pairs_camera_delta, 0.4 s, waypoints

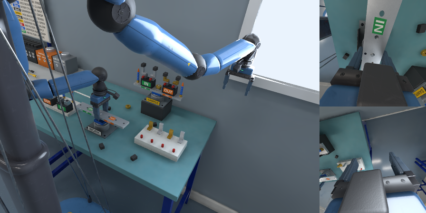R 362 -83 1034, -10 83 55, 88 33 -34, 94. L -306 38 1136, -10 83 54, 46 -44 77, 56. Base. Camera 779, 10 -83 -55

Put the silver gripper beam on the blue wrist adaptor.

R: position x=+0 y=+0 z=+0 | L: position x=-3 y=+18 z=+11 grip=-10 | base forward=+0 left=+0 turn_left=+0.0
